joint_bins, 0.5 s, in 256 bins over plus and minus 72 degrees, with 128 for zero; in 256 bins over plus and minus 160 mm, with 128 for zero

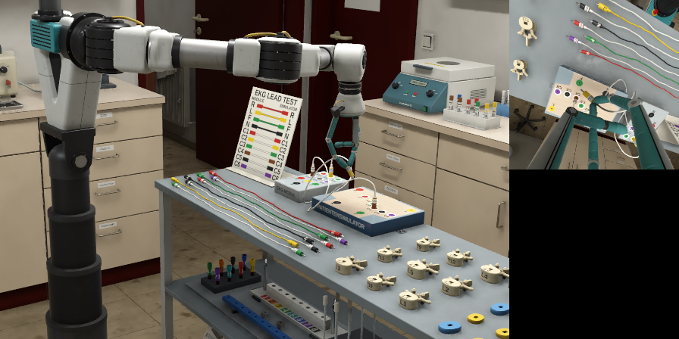R joints 88 54 -95 88 88 -78 -44, 646 -363 169, 7 5 -100, 18 98 6, 32, tips 0 53 154, 7 2 197, -7 2 197. Torso joints 486. Base. Camera -838 -1829 763, 60 75 -28, 79 -62 2

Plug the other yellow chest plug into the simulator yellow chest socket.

121 137 139 121 146 159 140 25 128 128 128 128 128 128 128 128 128 128 128 128 128
